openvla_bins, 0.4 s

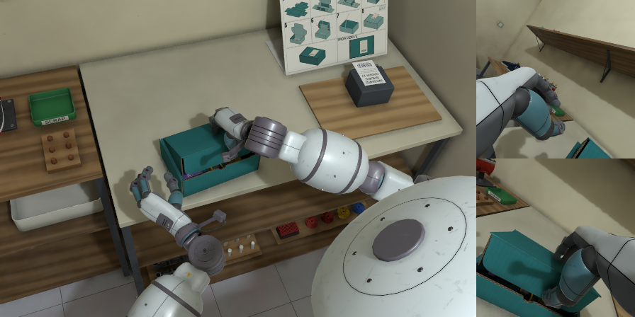R -40 -49 1365, -17 41 89, -42 -85 31, 71, tips 21 12 153, 30 103 154, 6 104 154. L -205 47 1245, -16 -65 75, 91 19 36, 30, tips 22 -33 154, 30 -84 155, 5 -83 155. Base. Camera 1995, 7 -60 -80

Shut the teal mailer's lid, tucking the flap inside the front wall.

128 132 131 136 125 130 121 128 129 129 127 127 128 128 127 128 128 128 128 128 128 128 64 128 128 128 128 128 128 128 128 128 128 128 128
